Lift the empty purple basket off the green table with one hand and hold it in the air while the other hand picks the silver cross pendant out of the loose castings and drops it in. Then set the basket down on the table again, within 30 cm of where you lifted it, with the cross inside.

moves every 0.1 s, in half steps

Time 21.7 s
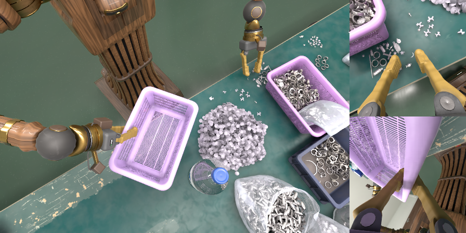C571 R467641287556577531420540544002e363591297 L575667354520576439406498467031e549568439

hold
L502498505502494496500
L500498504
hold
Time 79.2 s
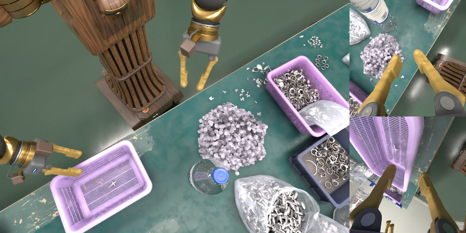C571 R423649263562577489467539586048e327597319 L510615312488584447403500523026e534555416

R451414513500500500500
R464434509
R477454506
R487474504
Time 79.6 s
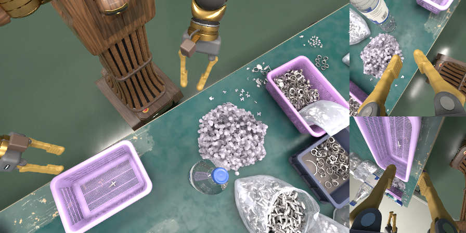C571 R417637265562577488467540586048e323598323 L510615312488584447403500523026e534555416

hold
hold
hold
hold
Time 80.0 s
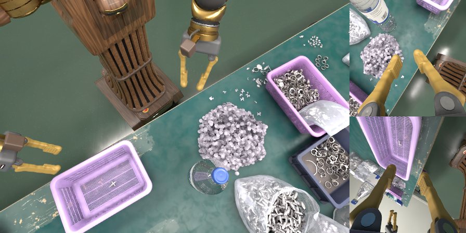C571 R416636265562577489467539586048e323598323 L510615312488584447403500523026e534555416

hold
hold
hold
hold
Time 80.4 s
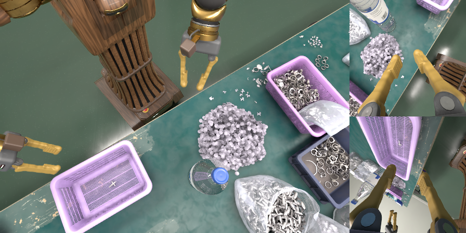C571 R416636265562577489467539586048e323598323 L510615312488584447403500523026e533555416

hold
hold
hold
hold
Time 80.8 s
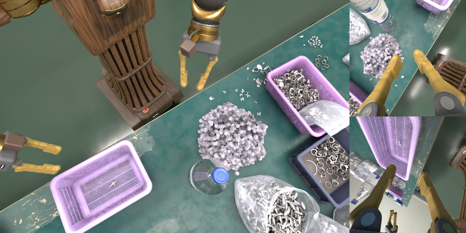C571 R416636265562577489467539586048e323598323 L510615312488584447403500523026e533555416

done
